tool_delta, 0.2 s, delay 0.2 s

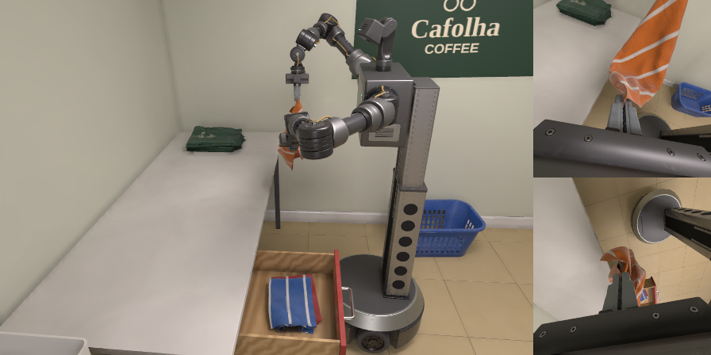R 130 500 1796, -3 97 -25, 99 0 -15, 3. L 76 620 1481, -9 63 77, 100 2 9, 2. Base. Camera 1723, -2 46 89, 100 4 0

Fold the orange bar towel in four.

R522500554500489500497 L539501451490472507498 B500500500
